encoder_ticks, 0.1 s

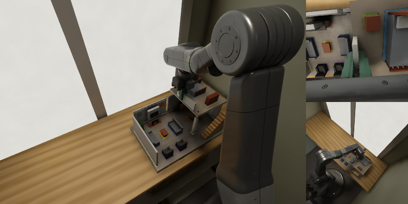R joints 17 35 79 1 67 -15, 535 -208 195, 0 2 -100, -4 -100 -2, 8. Torso joints 445. Base. Camera 123 221 731, 60 -38 -70, -55 -84 -2
2239,2443,2941,2058,2810,1882,8,445,0,0,2048

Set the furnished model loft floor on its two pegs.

2234,2445,2950,2049,2797,1893,0,445,0,0,2048
